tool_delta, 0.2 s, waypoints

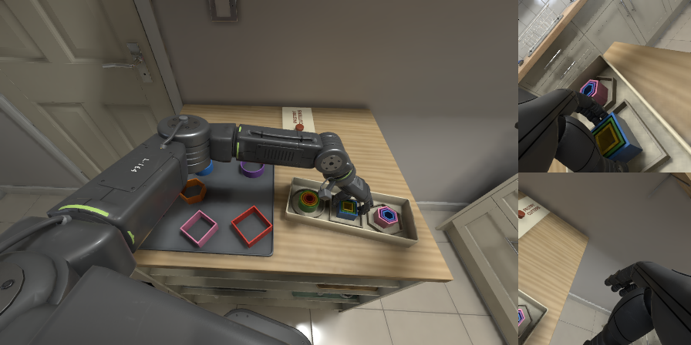R 409 208 223, 0 100 0, 32 0 95, 81, tips 13 -10 103, 18 89 104, 3 90 105, -11 90 102, -24 88 86. L 238 495 283, 0 100 2, -97 -1 24, 52, tips 12 -7 104, 20 -72 105, 5 -72 105, -8 -35 48, -18 -35 43. Base. Head 18 51. Camera 529, 0 77 63, 100 0 0

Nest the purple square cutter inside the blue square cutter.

R500500500500500500500 L500500500500500500504t500502500i500498500m500498500r500501505l500502504 B500500500
